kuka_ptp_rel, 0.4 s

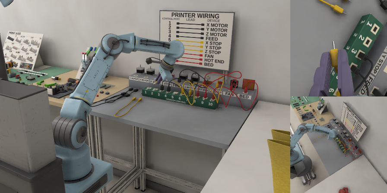R joints -9 44 -50 72 17 120 -40, 629 -75 981, 2 51 -86, 66 64 40, 11. Torso joints 400. Base. Camera -642 -770 1419, 80 49 -34, 52 -86 -1

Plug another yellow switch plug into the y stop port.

PTP_REL {A1 -8.16, A2 2.88, A3 -6.31, A4 -5.01, A5 21.90, A6 -33.24, A7 -7.30}
GRIP(0.0)
